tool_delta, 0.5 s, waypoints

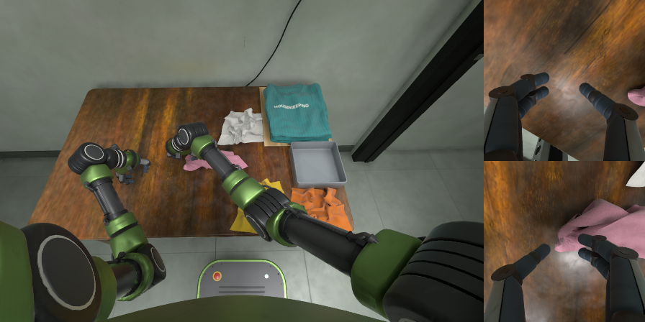R -230 780 468, -3 97 25, 99 0 10, 40, tips 0 -29 145, 12 28 146, -12 28 147. L -401 767 378, -9 99 8, 80 2 60, 44, tips 0 31 146, 12 -30 147, -12 -30 147. Base. Head 0 60. Camera 859, 0 87 50, 100 0 0

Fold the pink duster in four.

R537684464496488520501t500500500i500501500m500500500 L500500500500500500501t500499500i500500500m500500500 B500500500 E501500
